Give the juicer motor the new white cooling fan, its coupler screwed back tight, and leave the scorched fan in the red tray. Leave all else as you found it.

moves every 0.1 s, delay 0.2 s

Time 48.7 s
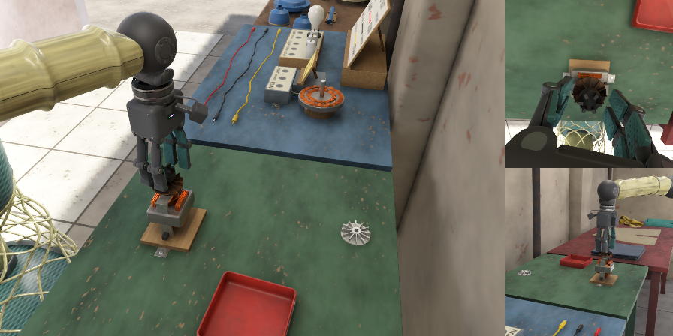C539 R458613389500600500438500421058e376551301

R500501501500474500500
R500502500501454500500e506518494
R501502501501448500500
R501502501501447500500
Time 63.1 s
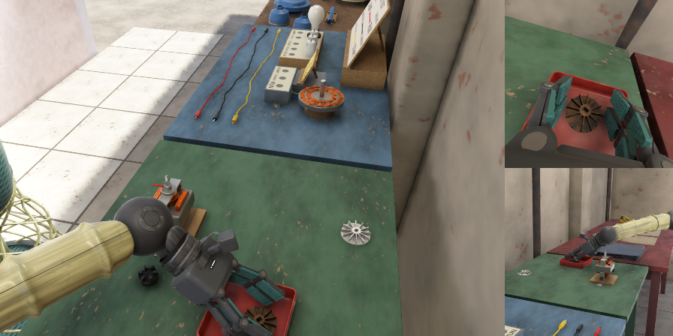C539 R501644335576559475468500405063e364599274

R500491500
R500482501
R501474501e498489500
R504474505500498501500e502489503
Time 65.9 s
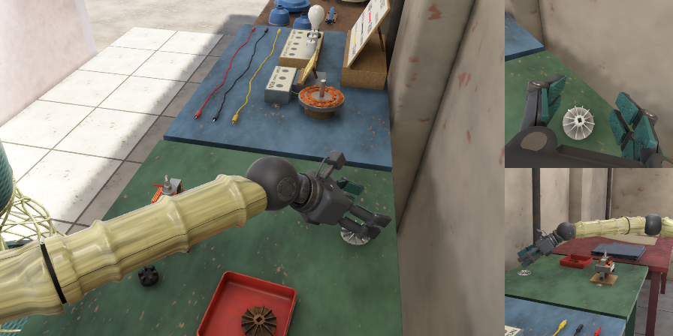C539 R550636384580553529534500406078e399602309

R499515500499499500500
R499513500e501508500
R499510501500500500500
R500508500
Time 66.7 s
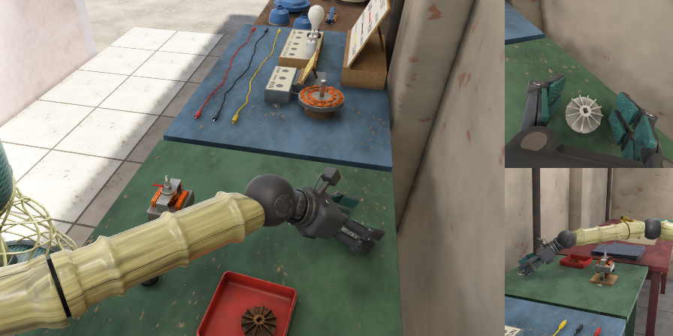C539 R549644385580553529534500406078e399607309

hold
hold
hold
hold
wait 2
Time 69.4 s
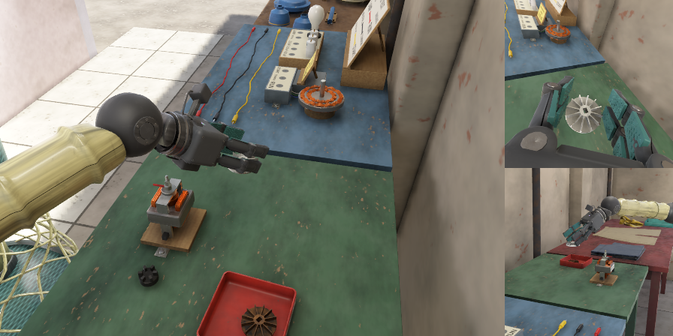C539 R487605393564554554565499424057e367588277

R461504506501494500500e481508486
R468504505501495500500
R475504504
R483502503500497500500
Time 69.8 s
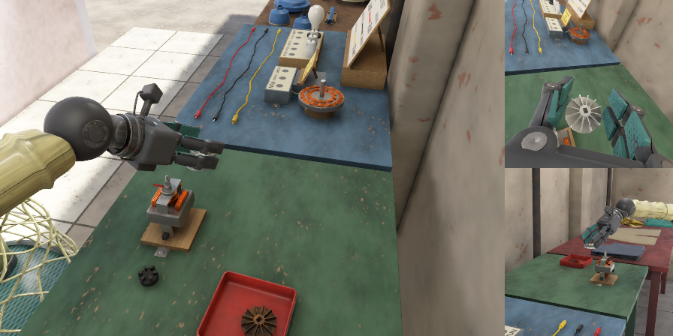C539 R470606396560553560571499430057e358591271

R490502503
R496502501
R498501501
hold
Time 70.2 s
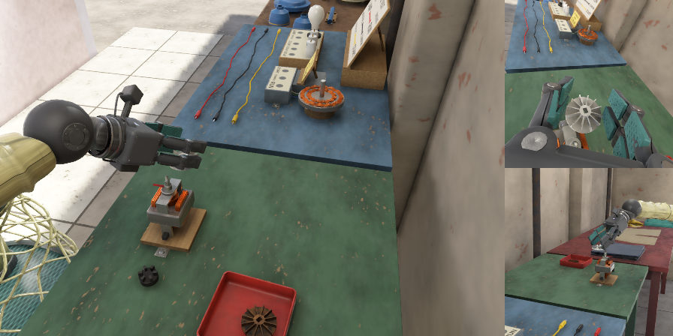C539 R465606396558553561573499431057e355591269

hold
R498502497
R495503494
R491504491
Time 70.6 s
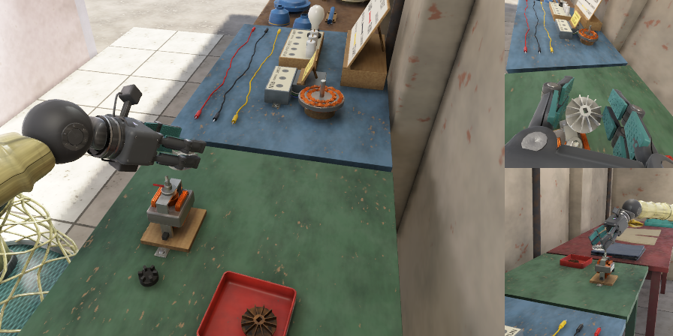C539 R464607396558553561573499432057e355591269

R489504490
R489504489
R490504490
R493503493
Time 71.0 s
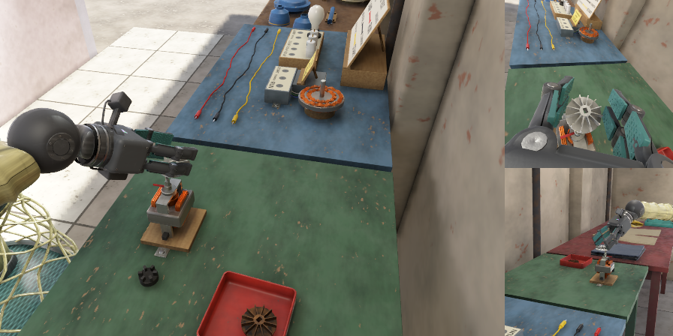C539 R460608392558553561573499431057e349592265

R496503496
R498503499
R500504500
R500505500
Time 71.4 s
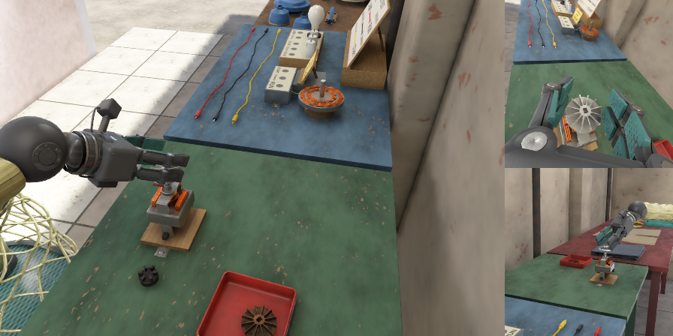C539 R458609389558553561573499432057e346593264

R500506500
R500506500
R500506501
R500504501
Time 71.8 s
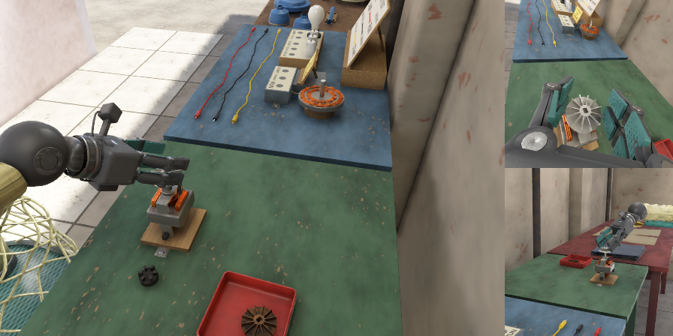C539 R458611389558553561573499432057e346594264

hold
hold
R500503500
R500506500
R500507500
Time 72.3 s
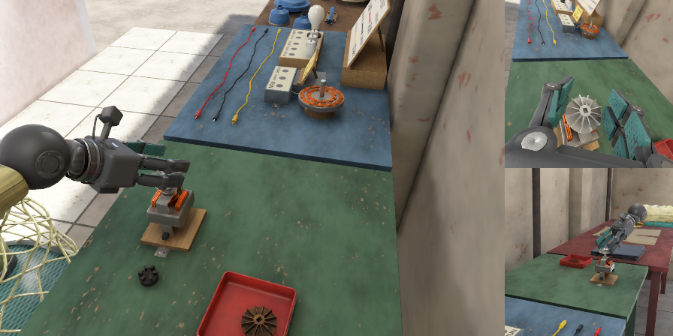C539 R458612389558553561573499432057e346594264

R500507501
R500506501
R500506501
hold
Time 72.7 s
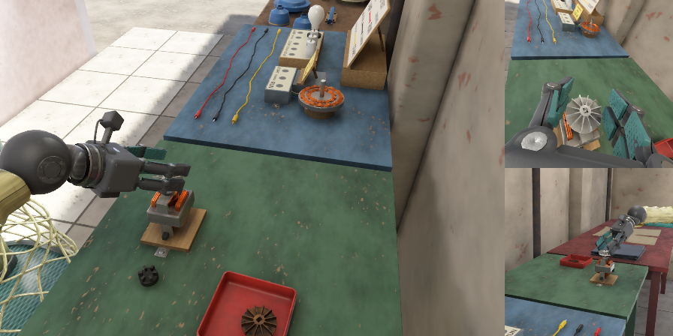C539 R458614389558553561573499432057e346595263

R500504501
hold
hold
R500504501500500501515
hold
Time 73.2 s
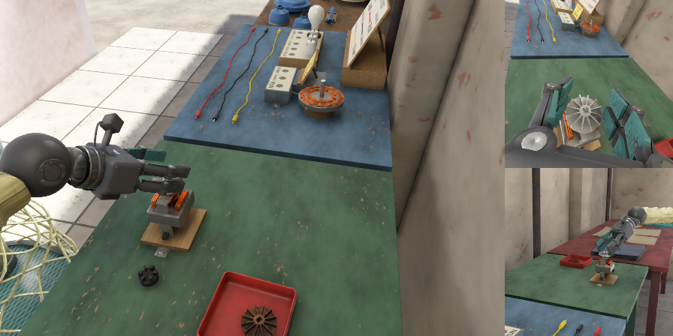C539 R458615389558553561573499431057e346595263

hold
hold
R500497500
R500492500e501499501
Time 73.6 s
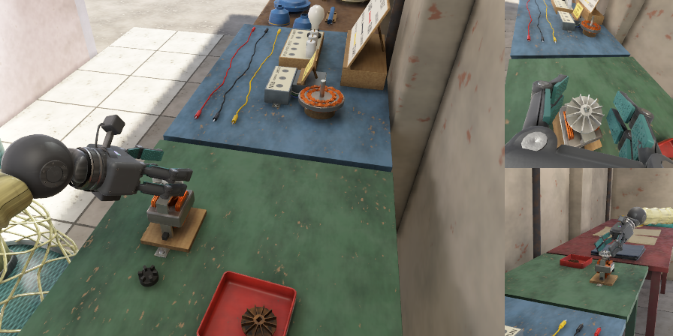C539 R458615389558553562573500431072e346596263

R500486500499500500500
R500482499498499499500
R499484495494497499500
R497491489489494500500
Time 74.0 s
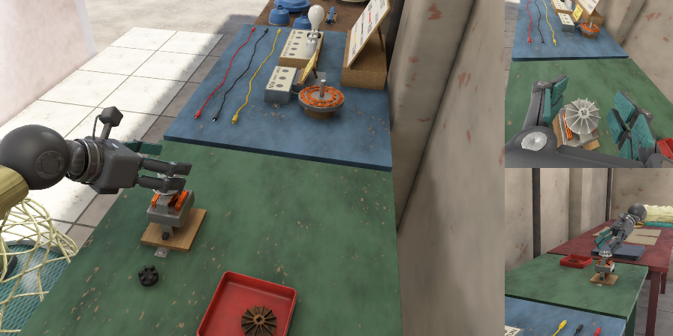C539 R458609389558554561573498432072e346593264

R497497484483490500486
R496502479479487500500
R495505477476484500500
R494508476475482501500
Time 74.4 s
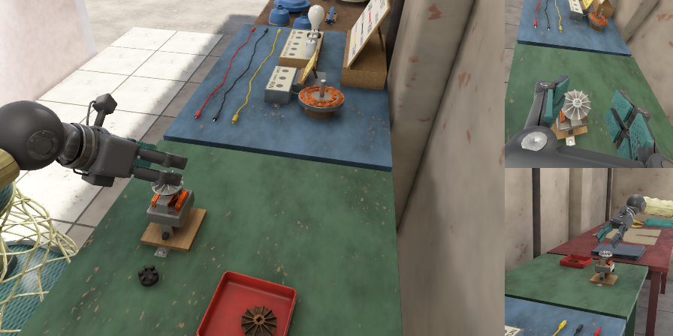C539 R457607382551567554582483445058e346588264

R495511476475481502500
R495514477476480503500e510490507
R495517479478478504500e513494508
R495521480478477505500
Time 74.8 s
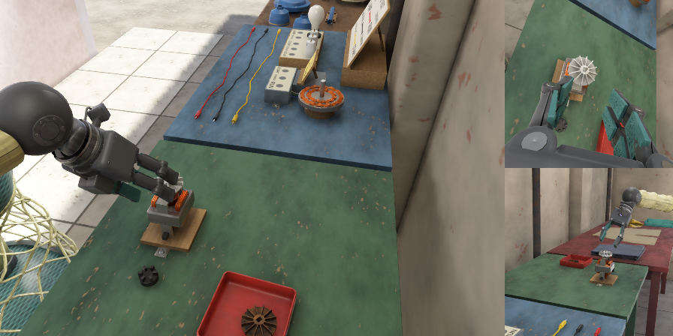C539 R454611371536585538593470479058e348583267

R496526481479477506500
R496530483480477508500
R497533486483478508500
R498534488485480508500
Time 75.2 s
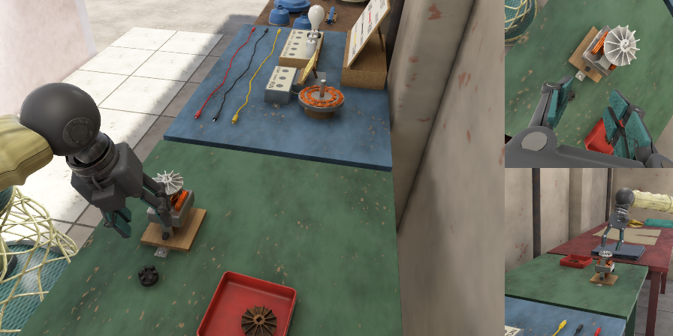C539 R452622363518596520595478521058e354581270

R497531491488482508500
R498526494491486507500
R499520496493490505500e511504506
R499513497495493503500e508505504
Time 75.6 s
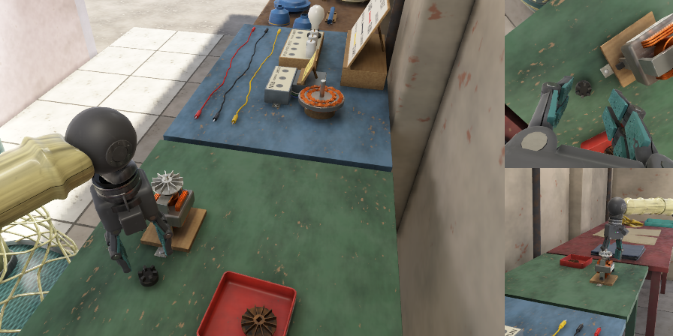C539 R451635358503600505587495548058e361582274

R499508498497496502500e503500502
Re502499502
R500501501
hold
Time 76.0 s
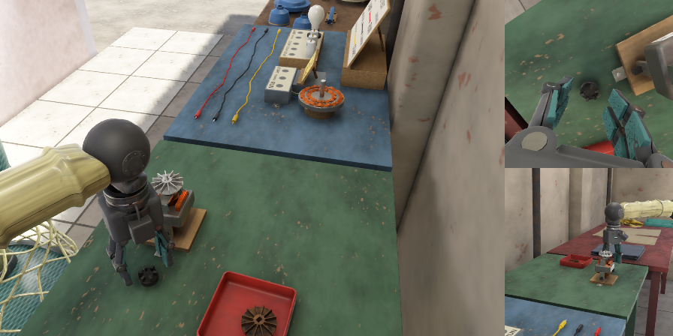C539 R451638357500600500584500555058e363583276

hold
R500504501
R500508501
R500512501
R500514501
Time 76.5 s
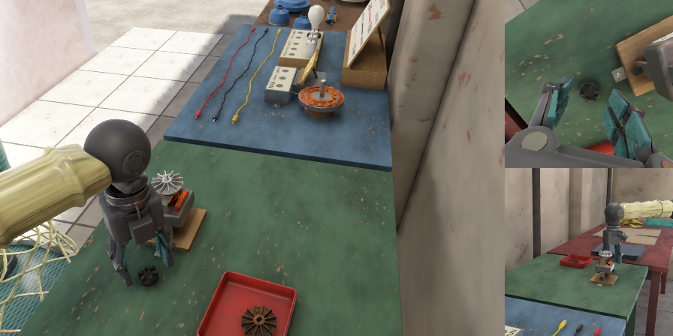C539 R451640358500600500584500555058e363584276

R500514501
R500512501
R500509500
R500507500500500500464
